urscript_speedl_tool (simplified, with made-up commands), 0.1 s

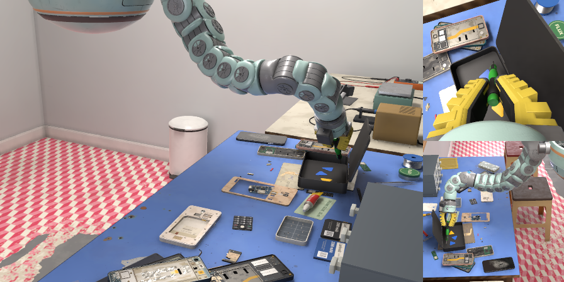R 317 373 1074, 35 76 54, 84 0 -54, 6. Camera 472, 1 33 94, 100 -3 0

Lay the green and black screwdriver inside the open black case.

speedl(in_tool([-0.016, 0.002, 0.029, 0.00, 0.00, 0.00]), a=5)
rq_move(255)
